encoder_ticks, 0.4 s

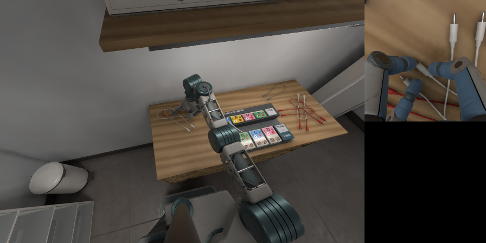R joints -42 -56 83 5 -17 91 -53, 93 650 30, 1 0 -100, -97 22 -1, 120, tips 0 -33 158, 20 0 158, 0 107 151, -20 0 157. Torso joints 523. Base. Head 78 60. Camera -46 229 698, 10 49 -87, 98 -21 0
1576,1412,2996,2110,1856,3086,1448,120,0,-33,158,20,0,158,0,107,151,-20,0,157,523,0,0,2048,2936,2731

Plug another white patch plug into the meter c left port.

1575,1413,3019,2094,1853,3081,1449,120,0,-33,158,20,0,158,0,107,150,-20,0,157,523,0,0,2048,2936,2731
